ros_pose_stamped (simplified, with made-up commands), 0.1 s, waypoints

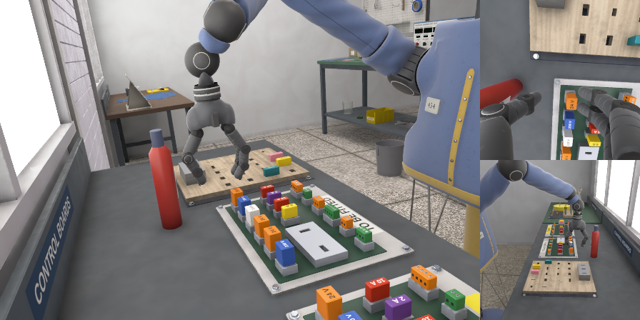R 800 4 1040, -2 0 -100, -100 -5 2, 65, tips 0 -44 176, 15 43 178, -15 43 178. Base. Camera 932 838 1330, -21 -93 -30, -96 25 -11
pose: {position: {x: 0.8002, y: 0.0043, z: 1.0397}, orientation: {x: 0.726, y: -0.688, z: -0.006, w: 0.005}}
gripper: {position: 0.0649}
thumb: {thumb_x: 0.0000, thumb_y: -0.0445, thumb_z: 0.1762}
index: {index_x: 0.0152, index_y: 0.0431, index_z: 0.1781}
middle: {middle_x: -0.0152, middle_y: 0.0428, middle_z: 0.1780}
base: {forward: 0.0000, left: 0.0000, turn_left: 0.000}

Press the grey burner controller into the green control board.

pose: {position: {x: 0.8225, y: -0.1210, z: 1.0406}, orientation: {x: 0.722, y: -0.691, z: -0.007, w: 0.011}}
gripper: {position: 0.0646}
thumb: {thumb_x: 0.0000, thumb_y: -0.0440, thumb_z: 0.1762}
index: {index_x: 0.0152, index_y: 0.0430, index_z: 0.1782}
middle: {middle_x: -0.0152, middle_y: 0.0432, middle_z: 0.1781}
base: {forward: 0.0000, left: 0.0007, turn_left: 0.000}
